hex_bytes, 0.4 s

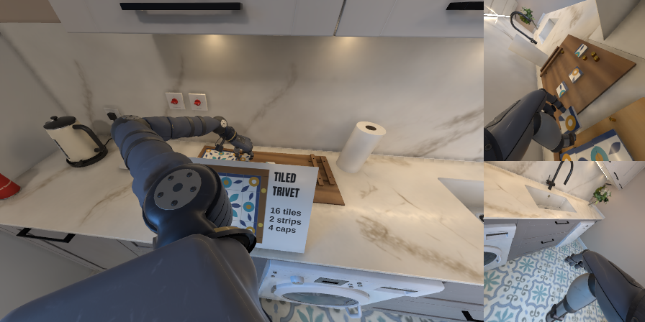R 521 324 -330, 0 100 0, 91 0 41, 96, tips 15 -12 123, 21 106 124, 4 106 125, -13 107 122, -28 104 102. L 12 539 600, 3 98 21, -99 0 13, 27, tips 15 -18 124, 15 -75 125, 6 -45 63, -10 -42 56, -22 -41 51. Base. Head 66 43. Camera 602, 0 68 73, 100 0 0

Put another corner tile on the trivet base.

8008008008008008000008008008008008008008008008008008008008008008009BDC4279F8117FA878DF4800800800800800800800800800800800800800800800800800800800800
